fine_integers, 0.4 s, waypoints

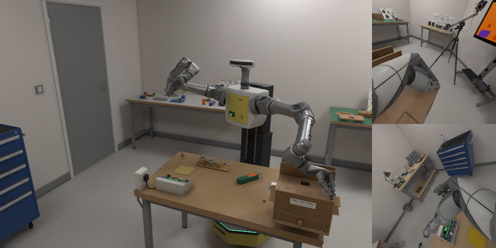R 626 -52 608, 51 73 -46, 72 -65 -23, 104, tips 9 -10 133, 25 112 135, 7 113 135, -11 113 131. L 443 908 269, 19 67 -72, 96 -27 0, 0, tips 17 -43 135, 18 -56 136, 7 -47 80, -11 -44 71. Base. Camera 1588 1406 962, -55 -77 -32, -81 58 -1
62641,-5169,60842,-21318,-7718,-11333,10370,876,-998,13307,2490,11224,13492,653,11267,13535,-1139,11307,13135,44350,90785,26884,-20381,-15469,-8179,0,1714,-4265,13517,1790,-5603,13580,710,-4704,7961,-1115,-4374,7115,0,0,0

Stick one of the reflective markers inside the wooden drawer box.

62658,-5243,60831,-21307,-7711,-11342,10370,877,-993,13308,2491,11222,13493,655,11266,13535,-1140,11305,13136,44350,90785,25884,-20347,-15500,-8235,0,1818,-5159,13170,1997,-4634,13260,710,-4706,7644,-1115,-4375,6796,22,-2,-3
